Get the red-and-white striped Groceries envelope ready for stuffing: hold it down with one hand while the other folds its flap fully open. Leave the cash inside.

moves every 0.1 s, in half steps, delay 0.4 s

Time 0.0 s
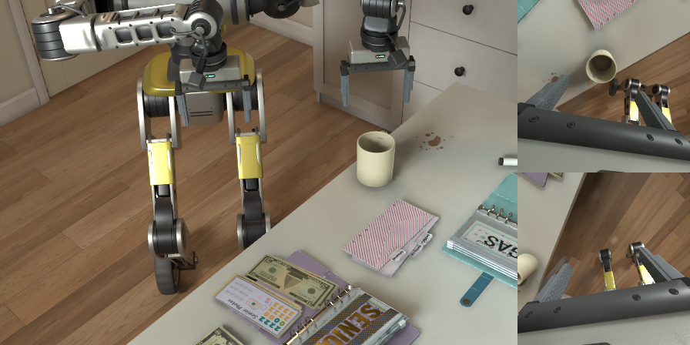C539 R463693531500600500400500497110e392648544 L542695544500600500400500497110e567643612

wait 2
L504500500499498502500
L510500498498498504500
L514500498497496507500
L519502498496494509500e508522515
L522506495495492511500e509526518
L525508494494494513500e510534516
L528510493493494514500e510540516
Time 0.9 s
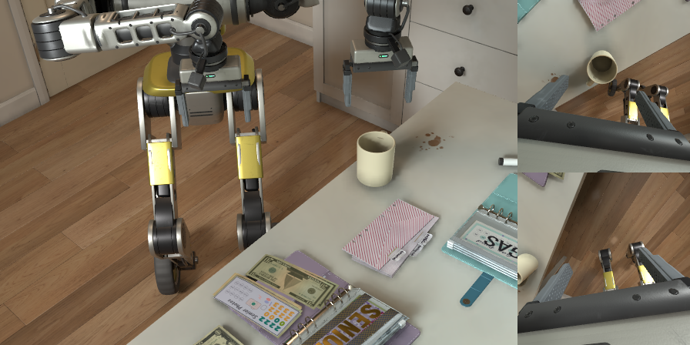C539 R463693531500600500400500497110e393648544 L544695544497600499400497495110e568646613

L528514491492496516500e510548516
L527520491493498514500e509556509
L526526488494502513500e506554501
L520532485495506511500e503556493
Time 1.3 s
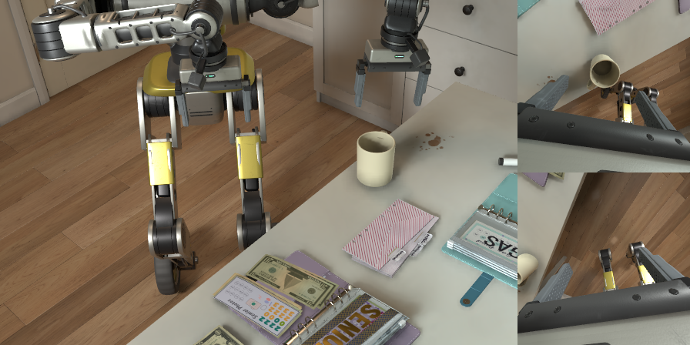C539 R463693531500600500400500497110e393648544 L549696543489599494401488491110e570650616

L516534481495510511500e503560484
L509536476496514509500e499558475
L501538470496518505500e495550464
L492536465496522503500e491548458
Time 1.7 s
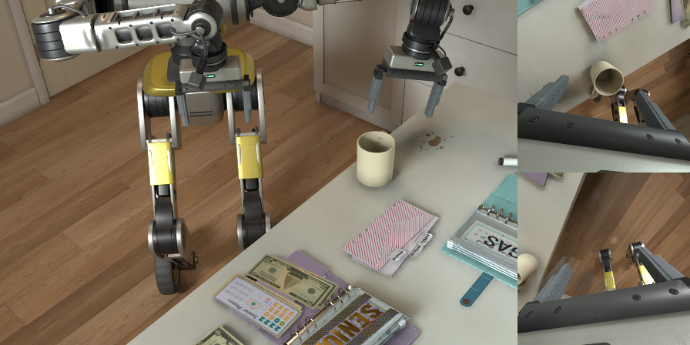C539 R463693531500600500400500497110e392648544 L555702540477597489403476493110e571665617

L486530460497524501500e487544449
L477526456498528499500e484532441
L471520450497530496500e481522438
L469510450496530494500e478514434
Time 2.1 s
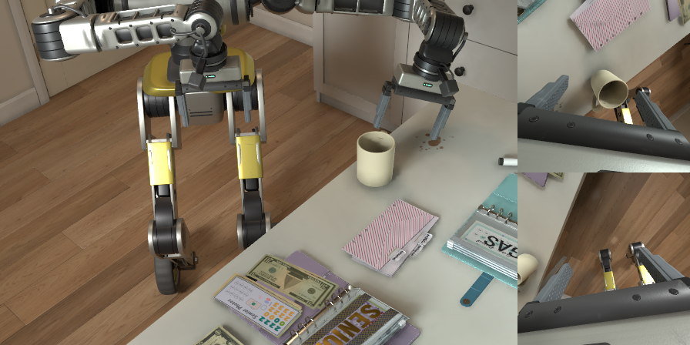C539 R463693531500600500400500497110e392648544 L556709535471595489404471504110e571674612

L467502449497530492500e476506435
L466494450497532488500e475496437
L467488453498532486500e474486439
L472482456496528485500e474482443
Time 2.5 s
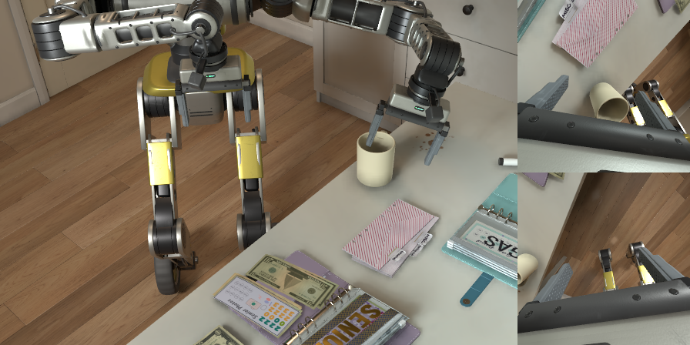C539 R463693531500600500400500497110e393648544 L550715525470595494407472525110e567682599

L477476460497526483500e473482449
L482474465498524481500e475474455
L486472469498522481500e478472463
L490472475499518484500e480474468
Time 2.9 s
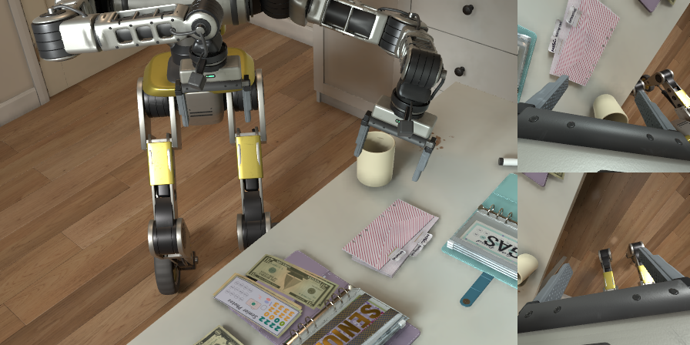C539 R463693531500600500400500497110e393648544 L543712513479598499415483550110e560680582

L492476480498514486500e483478474
L494480484499510488500e486484482
L496484489500508491500e488486483
L499490493
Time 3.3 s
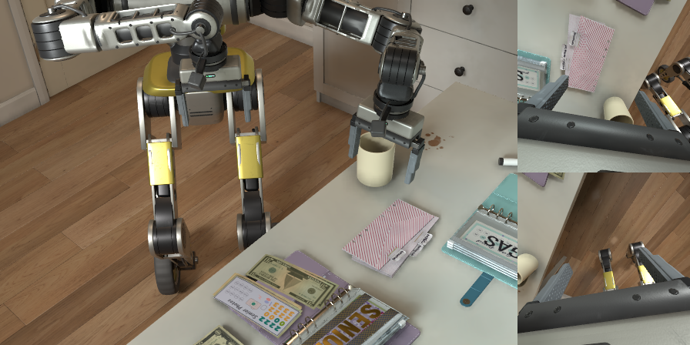C539 R463693531500600500400500497110e393648544 L539706506493600500423494564110e555675573

L499496497499502497500
hold
hold
L504524497e505500507
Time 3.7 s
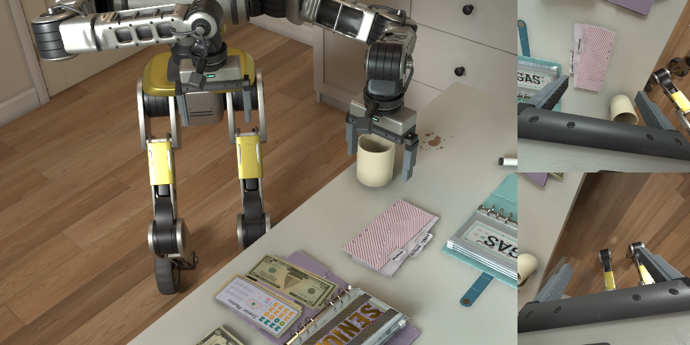C539 R463693531500600500400500497110e393648544 L538703503500600500427500568110e553672569

L510552494e507504508
L516576490e505522509
L517592488499500502500e502532505
L517594488e500530504
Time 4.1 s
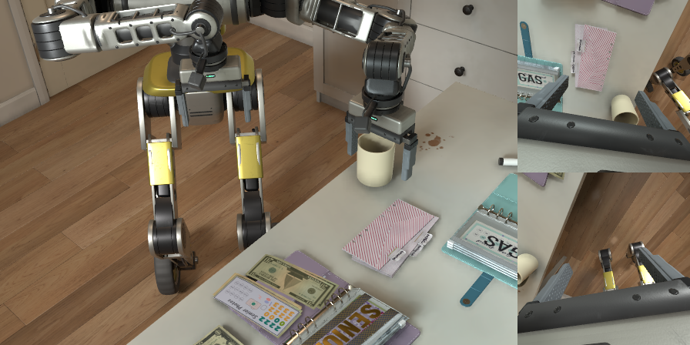C539 R463693531500600500400500497110e393648544 L538705503500600500427500569110e553672570

L516584490
L511564492
L507544495
L504522495
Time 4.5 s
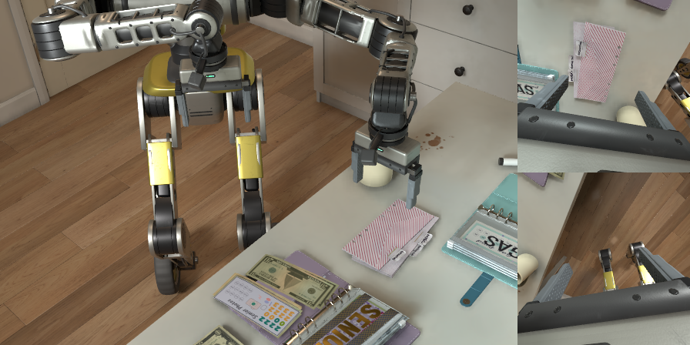C539 R463693531500600500400500497110e392648544 L542723501500600500427500568110e553677571

L503506499
hold
L500500500
L500500500500500500496
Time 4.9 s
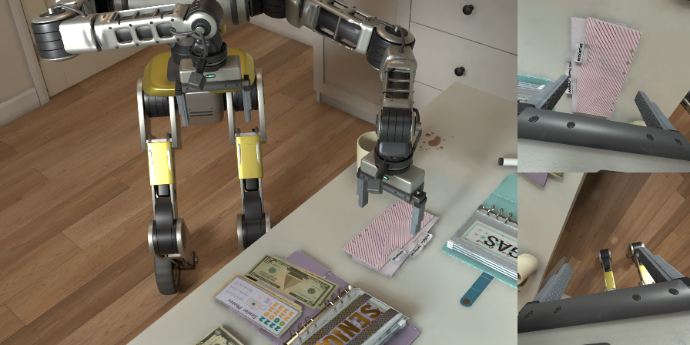C539 R463693531500600500400500497110e393648544 L544734499500600500427500569110e552681571

L500504500
L498508499500500500496
L499510497500500500496
L499510497500500500495
L499508497
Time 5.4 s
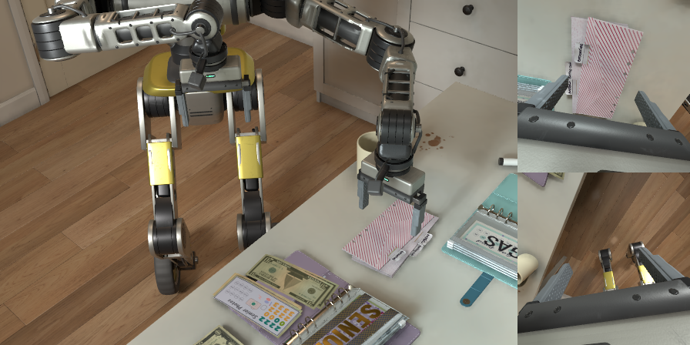C539 R463693531500600500400500497110e393648544 L544734499500600500427500569109e552681571

L499508497
L498510499
L498510499
L499508497
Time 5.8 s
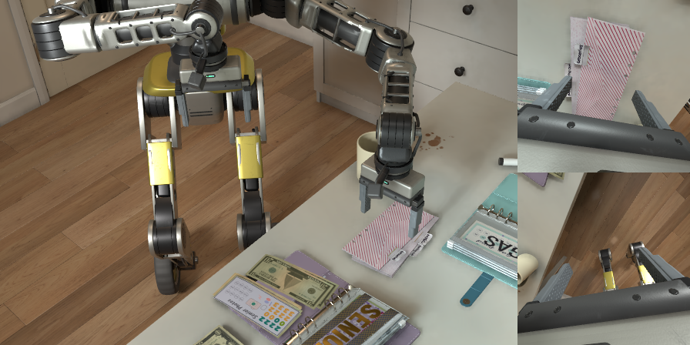C539 R463693531500600500400500497110e393648544 L544736499500600500427500569100e552682571

L499508497
L498510499
L500510500
L500512500
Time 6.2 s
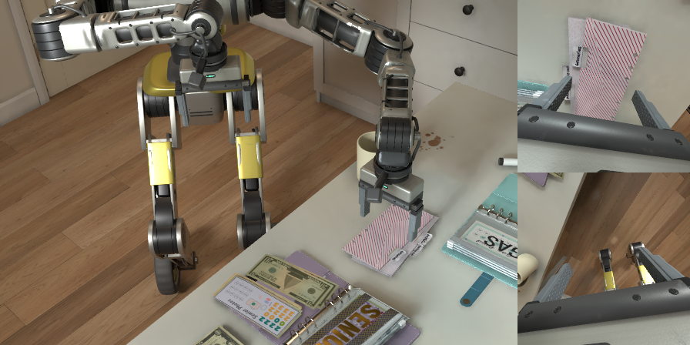C539 R463693531500600500400500497110e393648544 L544738498500600500427500569100e551683570

L500512500
L500512500
L500510500
L500508500
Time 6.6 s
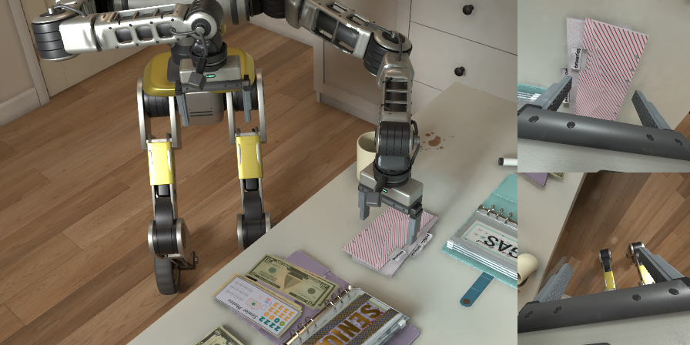C539 R463693531500600500400500497110e393648544 L544740498500600500427500569100e551683570

L500506500
L500506500
L500506500
hold
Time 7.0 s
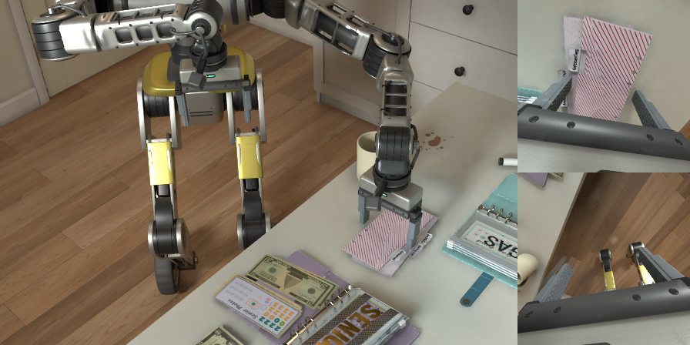C539 R463693531500600500400500497110e393648544 L543742498500600500427500569100e551684570

L500506500
L500508500502500501500
hold
L500502500500500500500
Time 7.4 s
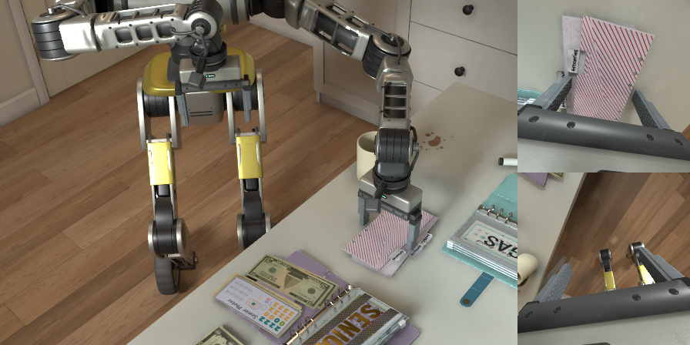C539 R463693531500600500400500497110e393648544 L543743498500600499427500569100e551685570

hold
hold
hold
hold
L500500500502500501500
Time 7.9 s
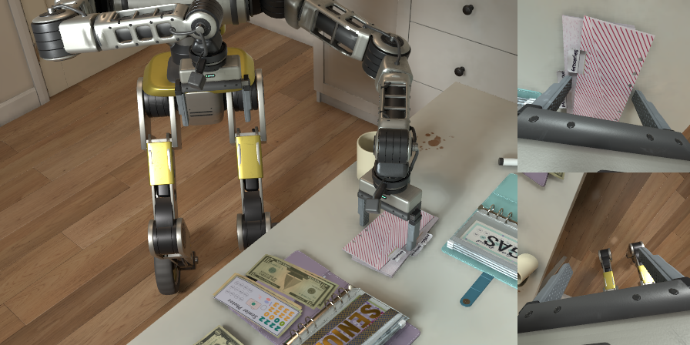C539 R463693531500600500400500497110e393648544 L543743498501600499427501568100e551685570

hold
hold
L502500501502500501496
hold
L500500500500500500496
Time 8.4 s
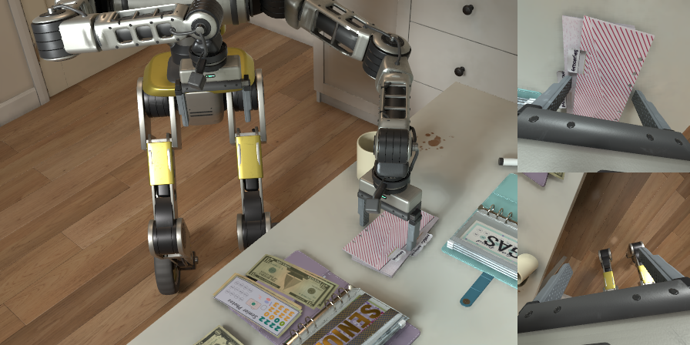C539 R463693531500600500400500497110e393648544 L543743498500600500427500568100e550685570

L498500499500500500496
L500500500
L500500500500500500496
hold
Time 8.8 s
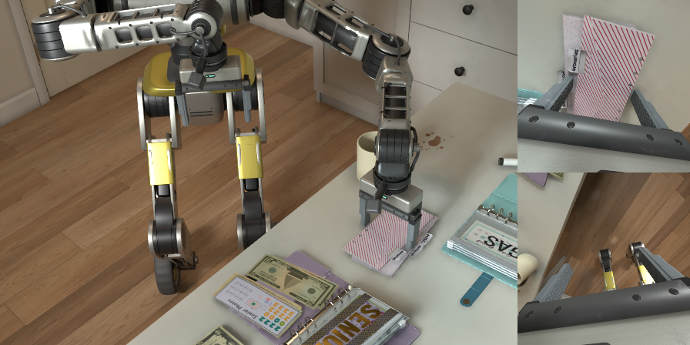C539 R463693531500600500400500497110e393648544 L544743498500600500427500568096e550685570

L500500500500500500496
hold
hold
hold
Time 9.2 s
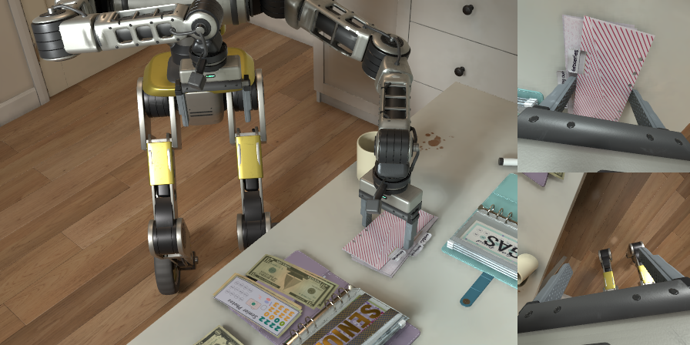C539 R463693531500600500400500497110e393648544 L544743498500600500427500568088e550685570

L500500500500500500496
hold
L500500500500500500505
hold
R501504498501500498460 L500492500
R505514494500500491460 L496472503
R511524487499502484460 L493448505
R515534483500502478460 L489424508
R518542480500502473460 L484410510
R519546478499502471460 L481404511
R519544478499502471500 L482404514
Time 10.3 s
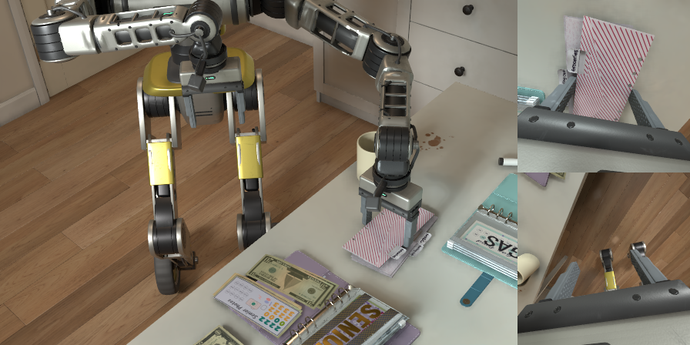C539 R464695530505600500400505497070e390651543 L543739498500600500427500568087e551683570

R519544478500502471500 L480406515
R519544478500502471500 L473414520e503464499
R519542478499504471500 L455430529e508460506
R519542478499504471500 L443462539e514466513
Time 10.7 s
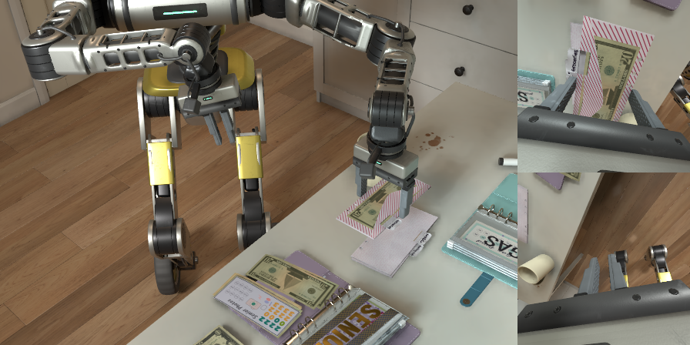C539 R468704526525597499403525499000e383661542 L540719501500600500427500568087e553676570

R519542478499502471500 L443514539e514494518
R519542478499502471500 L450560534e514514518
R519542478500502471500 L464586525e509530513
R518540477500502471500 L473592518e507532512
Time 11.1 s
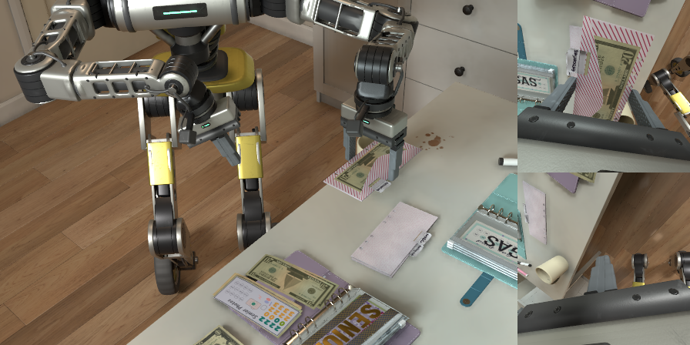C539 R472713522543590499410543501000e379670542 L533703505500600500427500568087e554670571

R518542477499502471500 L480596515e506534514
R518540477499502471500 L481594511
R517536479500502473500 L484586510
R512532484500504478500 L487574509
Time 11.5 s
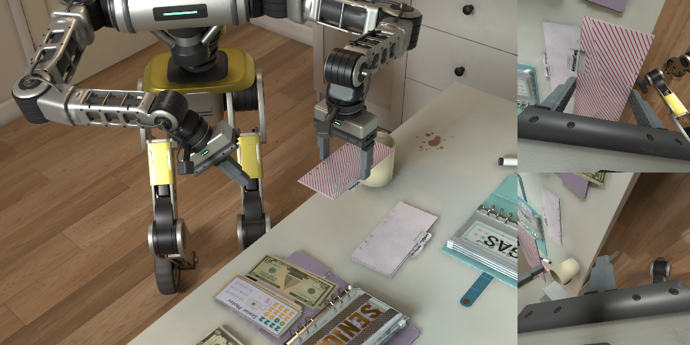C539 R477723516564577498423564502000e374685544 L522715513500600500427500568087e557673575

R511524487499502484500 L491556505
R507516490499502488500 L495538502
L499520502
R500502500501500498500
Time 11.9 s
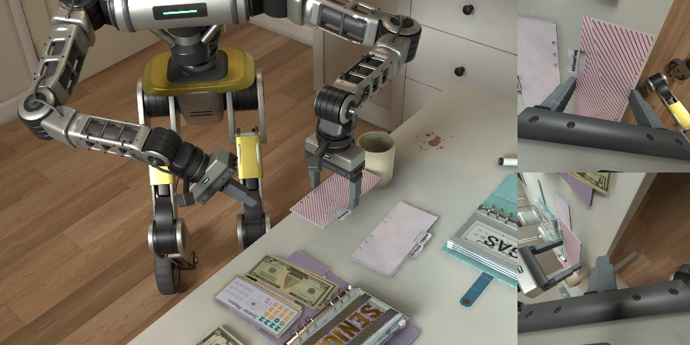C539 R480731512579562496438579503000e373697549 L518735516500600501427500568087e557680576

hold
hold
L500500500
L500502500
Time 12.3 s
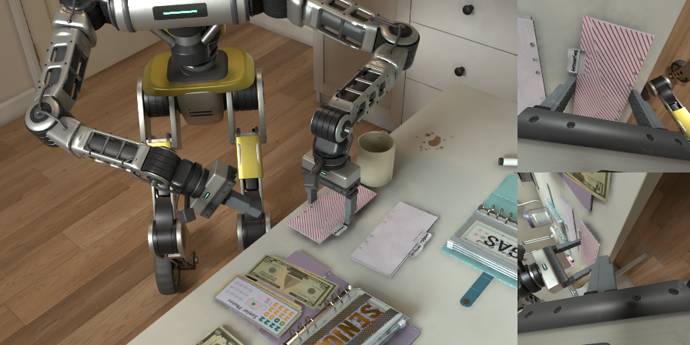C539 R481734510583556495444583503000e374701550 L517742516500600500427500568087e556682576

L500506500
L500508500
L498506499
L498504499
L500504500
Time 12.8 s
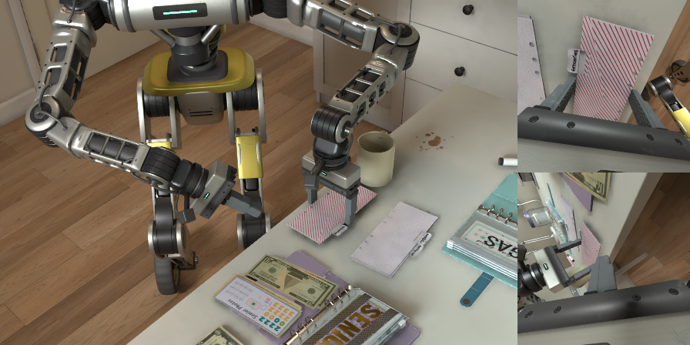C539 R481734510583556495444583503000e374701550 L517743516500600500427500568087e556682576

L500504500
L500504500
L500504500
L500504500
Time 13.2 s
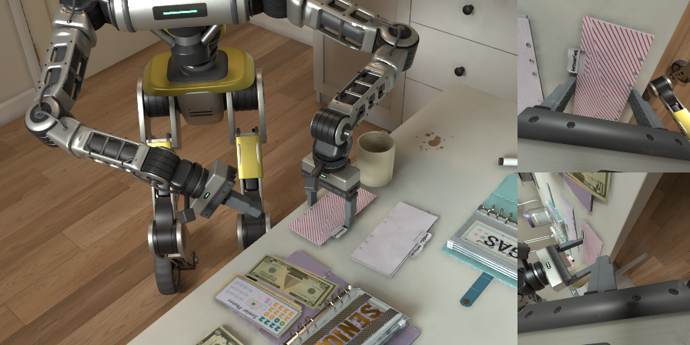C539 R481734510583556495444583503000e374701550 L517744516500600500427500568087e556683576

hold
L500504500
L500506500
L500500500
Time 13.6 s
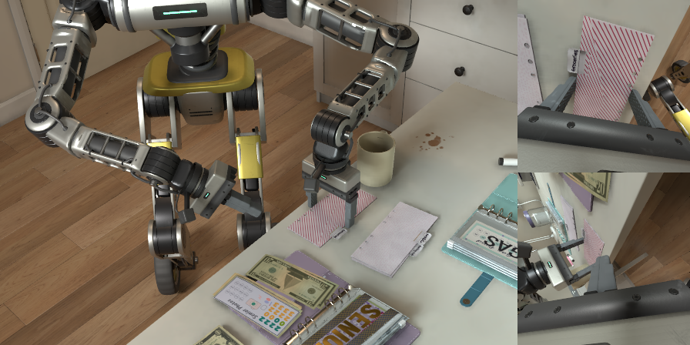C539 R481734510583556495444583503000e374701550 L517745516500600500427500568087e556683576

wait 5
L500500500500500500512
hold
hold
hold
R517504497 L499486502501494503500
R536506495 L496472505501484503500
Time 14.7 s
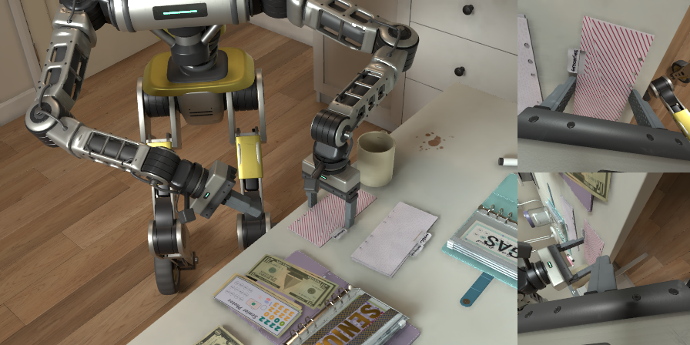C539 R481734510583556495444583503000e374701550 L517745516500600500427500568099e556683576

R554510495 L495476506501476503500
R562514490 L493488505503470504460
R562518490 L493500505503470504460
R554520493 L493508505503474504460
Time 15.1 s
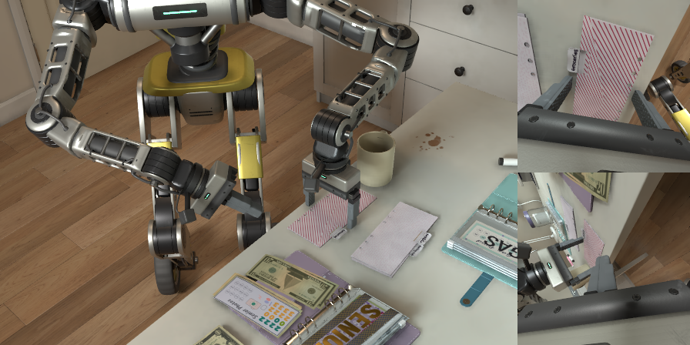C539 R483735510583556495444583503000e376701550 L517743516499600501426499567099e556683576

R538520494 L495512506501480503460
R524518496 L498514504501486503460
R512512499 L499510502502492501471
L498504499500498500500
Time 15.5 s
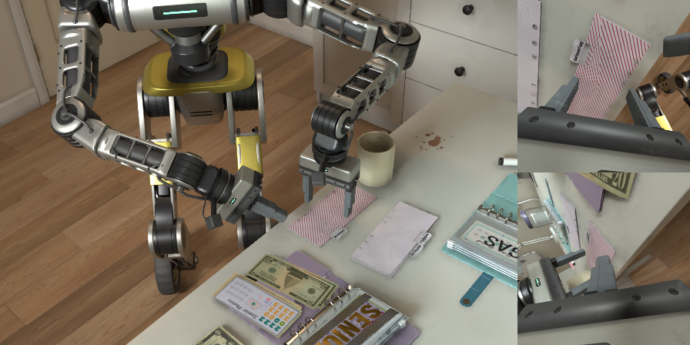C539 R497738508583556496444583503000e393702550 L515741518497600502413496548059e557683577

hold
hold
hold
R500502500
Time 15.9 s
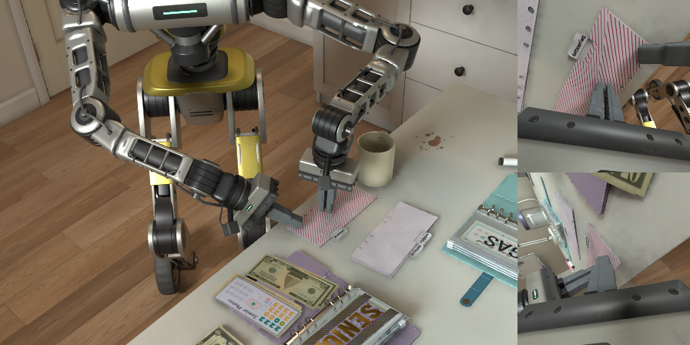C539 R502741507583556495444583503000e397703551 L515743518495600502408495540000e557684577

R500506500
R500510500
R500510500
R500512500 L500500500
hold
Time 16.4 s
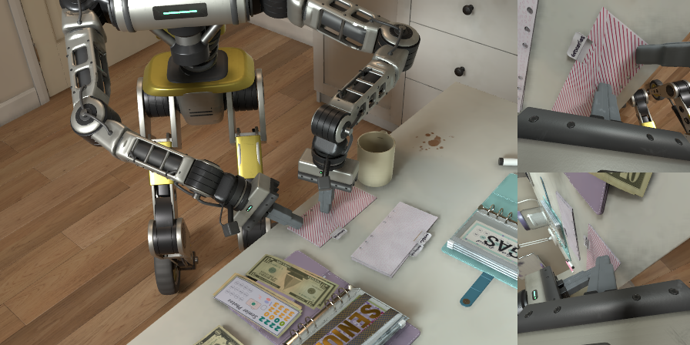C539 R502742507583556495444583503000e397703551 L515743518495600502409495540000e557684578

hold
hold
hold
hold
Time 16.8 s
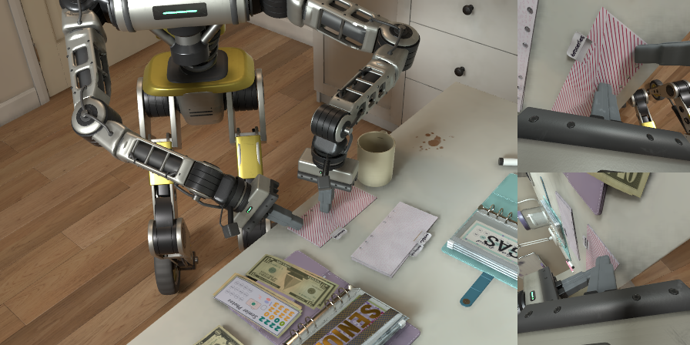C539 R502742507583555495445583503000e397703551 L515743518495600502409495540000e557684578

R500512500
L501502498502498501500
L501504498
L501504498
L503504499
hold
L500504500
L500504500
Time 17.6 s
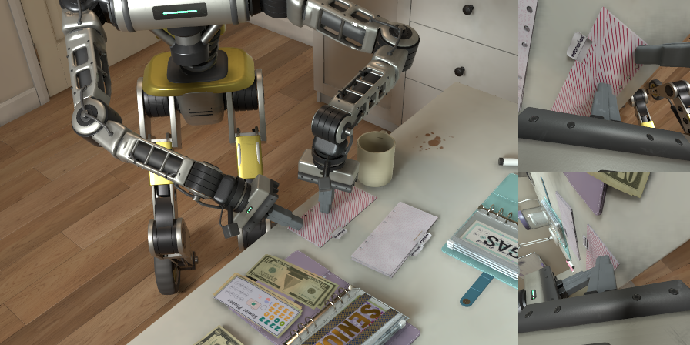C539 R502742507583555495445584503000e398703551 L515743518495600503408494540000e557684577

L500504500
L501504498
L501504498
L501506498
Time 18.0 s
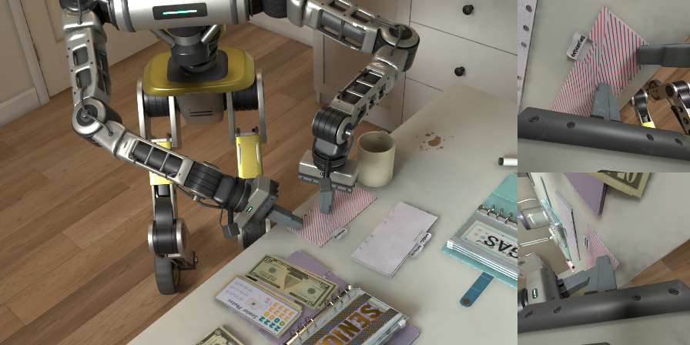C539 R502742507583555495445584503000e398703552 L515744518495600502408494540000e557684577

hold
L501502498
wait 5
L504502497498500499500
L507502495
L509502495
L508502497
L505502498
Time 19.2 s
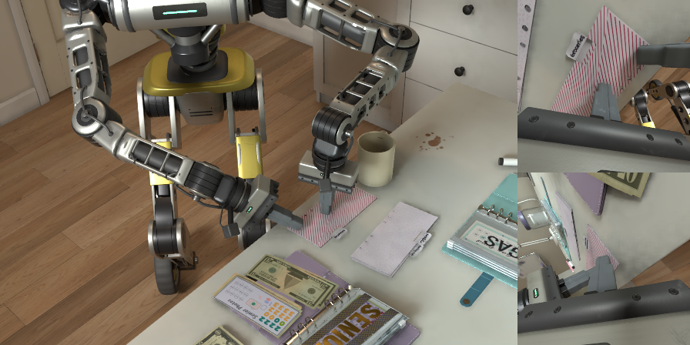C539 R502742507583555495445584503000e398703552 L515744518495600503408494540000e557684577

L504502497
L504498497
L505494498
L505490498
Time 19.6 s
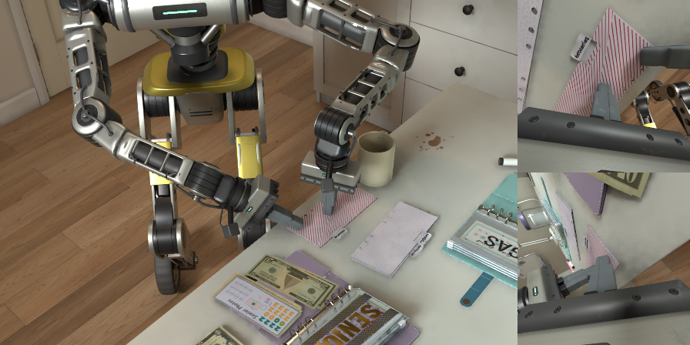C539 R502742507583555495445584503000e398703552 L516744518495600502408495540000e557684578

R497514501 L504492497
L498498499
L495504502
L494508504
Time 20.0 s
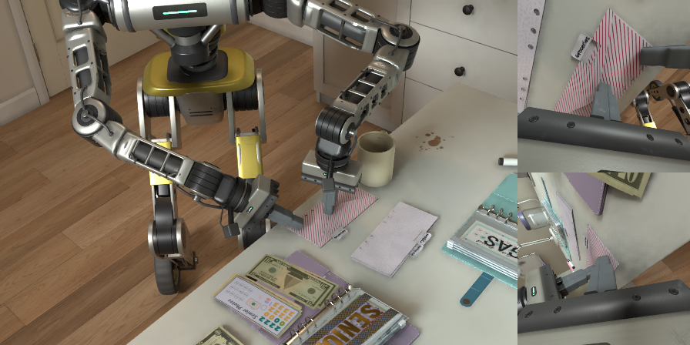C539 R502742507584555495445584503000e398703552 L516743517495600502408495540000e557684578

L497510501
L506506496499500497500
L512502494498500495500
L509496495494500486500
